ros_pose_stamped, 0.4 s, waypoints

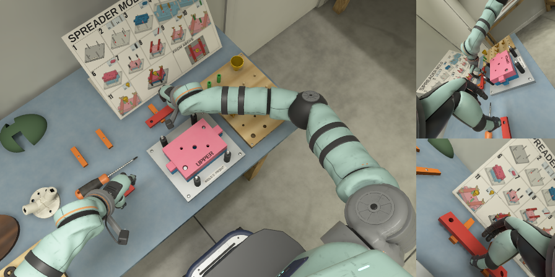R 617 -166 18, 2 -1 -100, 100 1 2, 41, tips 13 12 105, 18 66 105, 3 66 105. L 436 86 147, 0 0 -100, -52 86 0, 27, tips 13 -12 105, 13 -67 105, 6 -37 62. Base. Camera 191 33 959, 27 -22 -94, -64 -77 0
right_pose: {position: {x: 0.6170, y: -0.1658, z: 0.0180}, orientation: {x: 0.704, y: 0.710, z: 0.005, w: 0.009}}
right_gripper: {position: 0.0409}
right_thumb: {thumb_x: 0.0126, thumb_y: 0.0124, thumb_z: 0.1047}
right_index: {index_x: 0.0176, index_y: 0.0659, index_z: 0.1053}
right_middle: {middle_x: 0.0032, middle_y: 0.0658, middle_z: 0.1052}
left_pose: {position: {x: 0.4358, y: 0.0858, z: 0.1471}, orientation: {x: -0.269, y: 0.963, z: 0.001, w: 0.002}}
left_gripper: {position: 0.0272}
left_thumb: {thumb_x: 0.0127, thumb_y: -0.0122, thumb_z: 0.1046}
left_index: {index_x: 0.0128, index_y: -0.0669, index_z: 0.1053}
left_middle: {middle_x: 0.0056, middle_y: -0.0369, middle_z: 0.0622}
base: {forward: 0.0000, left: 0.0000, turn_left: 0.000}

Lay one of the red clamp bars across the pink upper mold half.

right_pose: {position: {x: 0.6157, y: -0.1660, z: 0.0052}, orientation: {x: 0.707, y: 0.707, z: 0.004, w: 0.008}}
right_gripper: {position: 0.0245}
right_thumb: {thumb_x: 0.0127, thumb_y: 0.0210, thumb_z: 0.1047}
right_index: {index_x: 0.0176, index_y: 0.0569, index_z: 0.1053}
right_middle: {middle_x: 0.0033, middle_y: 0.0569, middle_z: 0.1052}
left_thumb: {thumb_x: 0.0127, thumb_y: -0.0123, thumb_z: 0.1046}
left_index: {index_x: 0.0128, index_y: -0.0670, index_z: 0.1053}
left_middle: {middle_x: 0.0056, middle_y: -0.0369, middle_z: 0.0618}
